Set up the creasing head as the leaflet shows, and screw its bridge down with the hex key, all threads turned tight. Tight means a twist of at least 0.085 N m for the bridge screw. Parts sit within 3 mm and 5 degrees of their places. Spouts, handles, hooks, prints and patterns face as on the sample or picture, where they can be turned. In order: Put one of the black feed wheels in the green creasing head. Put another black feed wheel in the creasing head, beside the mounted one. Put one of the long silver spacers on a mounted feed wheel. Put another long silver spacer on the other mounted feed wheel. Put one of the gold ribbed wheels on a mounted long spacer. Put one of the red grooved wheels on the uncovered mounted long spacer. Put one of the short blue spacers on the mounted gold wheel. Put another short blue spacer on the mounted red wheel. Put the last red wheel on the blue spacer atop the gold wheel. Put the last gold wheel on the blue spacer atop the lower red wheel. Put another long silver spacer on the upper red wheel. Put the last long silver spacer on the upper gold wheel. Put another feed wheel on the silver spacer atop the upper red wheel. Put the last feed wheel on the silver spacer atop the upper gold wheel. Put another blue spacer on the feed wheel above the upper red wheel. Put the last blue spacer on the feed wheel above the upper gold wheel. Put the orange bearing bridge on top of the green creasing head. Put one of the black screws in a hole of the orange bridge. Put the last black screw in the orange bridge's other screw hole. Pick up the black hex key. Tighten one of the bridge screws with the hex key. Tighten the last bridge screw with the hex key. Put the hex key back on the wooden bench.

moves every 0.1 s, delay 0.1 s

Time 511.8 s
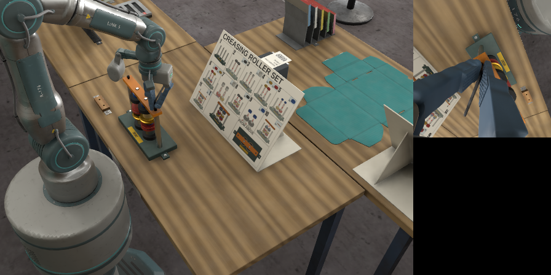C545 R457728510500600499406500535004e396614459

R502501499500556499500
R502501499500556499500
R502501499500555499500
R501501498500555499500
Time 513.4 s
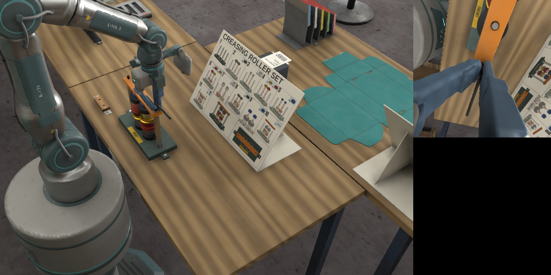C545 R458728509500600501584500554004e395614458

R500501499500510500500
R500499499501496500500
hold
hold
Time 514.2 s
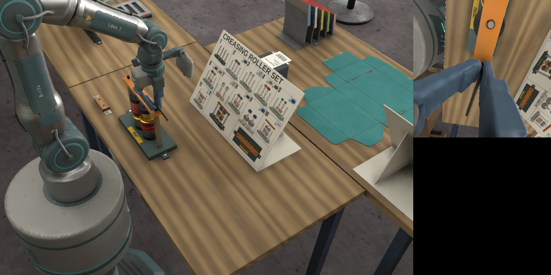C545 R458728509500600501588500548004e395614458

R495481504500486500500
R492488508500473500500
R491494511500465500500
R490497511501463500500
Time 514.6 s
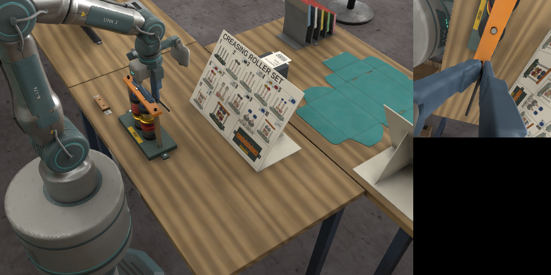C545 R457721511500600501576500565004e393614456

R489499511501462500500
R489500511501462500500
R490500511500462500500
R490499511500461500500
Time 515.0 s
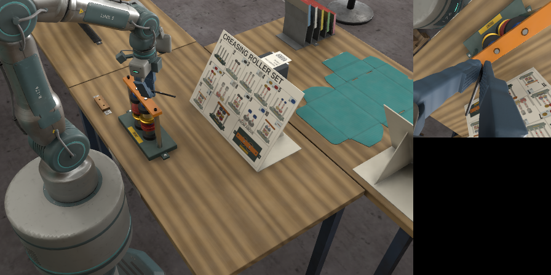C545 R452721516500600501528499596004e393614456

R489499511501461501500
R489500511501462501500
R490500512501462500500
R490499512500461500500
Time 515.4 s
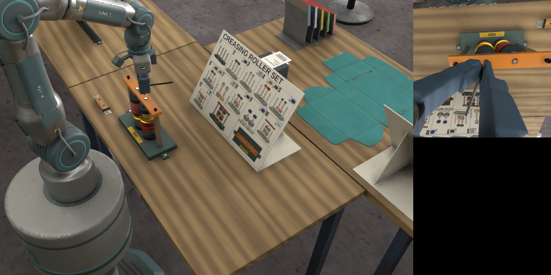C545 R448721521500600501470499595004e394614456

R490499511500461500500
R489500511501462500500
R489500511501462501500
R490499511500462501500
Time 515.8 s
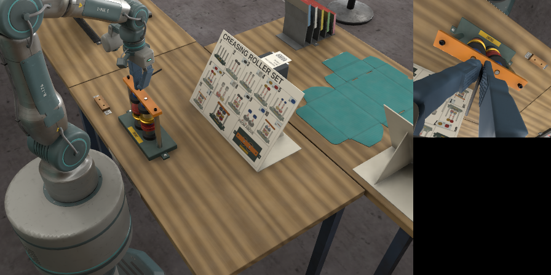C545 R444721527500600501422500563004e395614457

R490499511500461500500
R490500511500461500500
R490499511501462500500
R490499511501462501500
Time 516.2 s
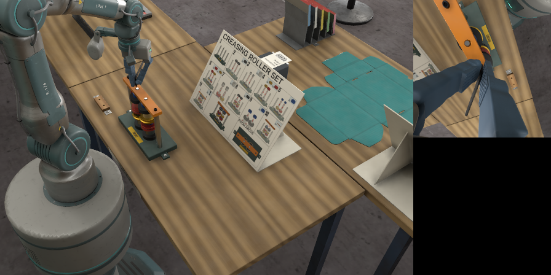C545 R440721532500600500400500509004e397614460

R489499511500461501500
R490500511500461500500
R490500511500462500500
R490499511501462500500
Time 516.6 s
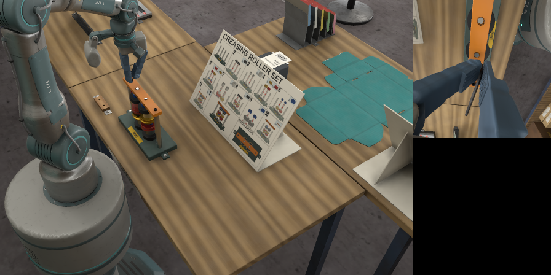C545 R435722537500600500412500453004e398614462

R490499511501461501500
R490499510500461501500
R491500509500462500500
R493500507501462500500
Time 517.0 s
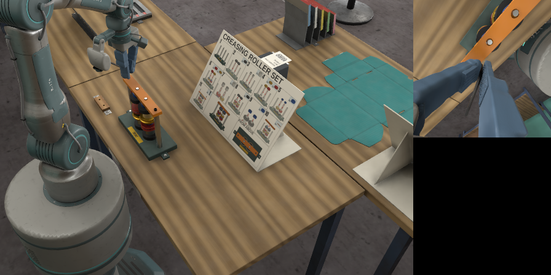C545 R431722542499600500453499412004e399614465

R494499505501461500500
R495498504500461500500
R496499504500462500500
R496500504500465501500
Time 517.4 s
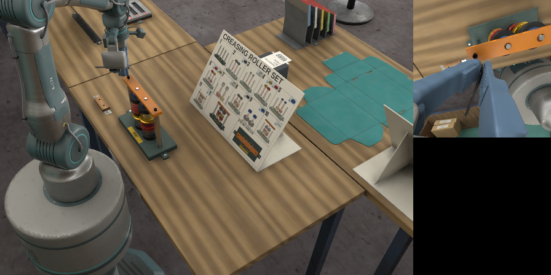C545 R429722545500600500509500400004e399614467

R497499502500478501500
R499499500500492500500
hold
hold
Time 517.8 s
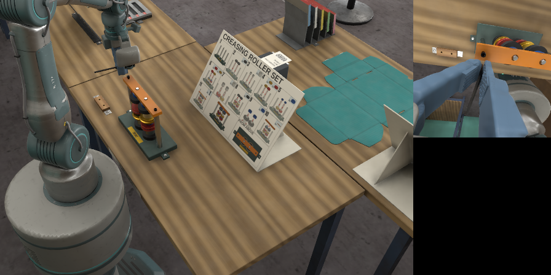C545 R428722547500600499542499409004e400614468

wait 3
R500498498
hold
R500499498500499500500
hold
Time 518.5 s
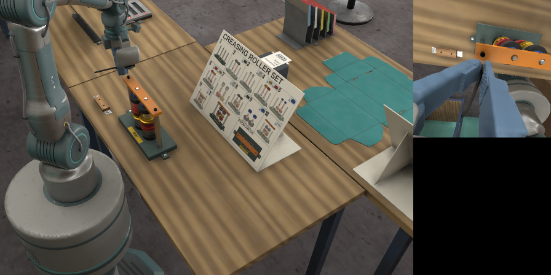C545 R428722546500600499542500409004e400614468

hold
R502501501501509498500
R505503503502518497500
R506504504501521497500
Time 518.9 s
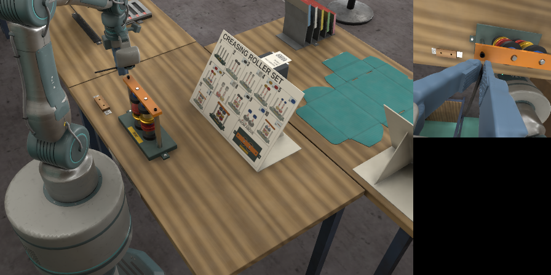C545 R428722547501600500538499407004e400614468

R506504503500520499500
R503503501500512500500
R501503500
R500503499
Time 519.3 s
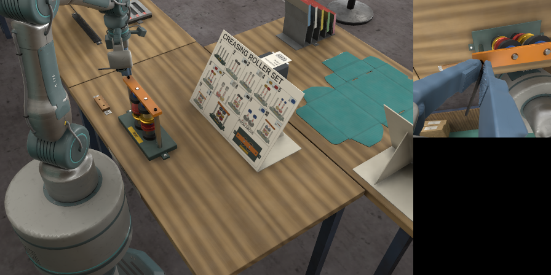C545 R431725548503600500512499401004e401614471

R500503499
R500502499
R500502499
hold
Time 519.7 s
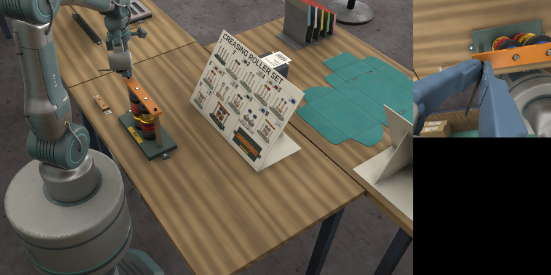C545 R431726548503600500512500401004e401614471

hold
hold
R499499499500508499500
R499499499500519499500
R499499499500534500500
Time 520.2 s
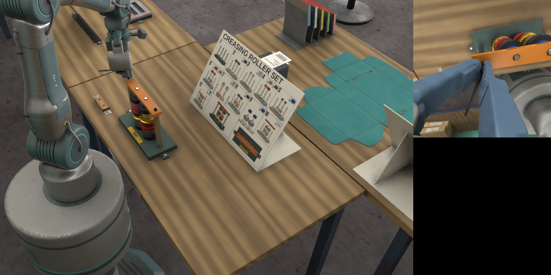C545 R431726548503600500507499400004e401614472

R499499500501548500500
R499499500500555500500
R499499500500556500500
R500499500500556500500
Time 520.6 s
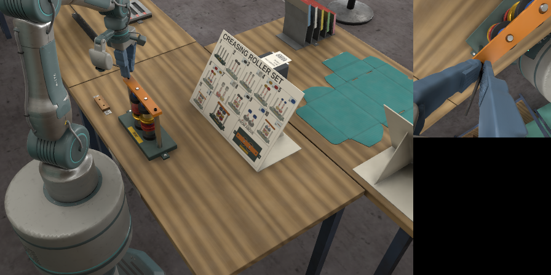C545 R430726549503600498445500416004e401615473

R500499500500556500500
R501499500500556500500
R501499500500556499500
R501499500500556499500
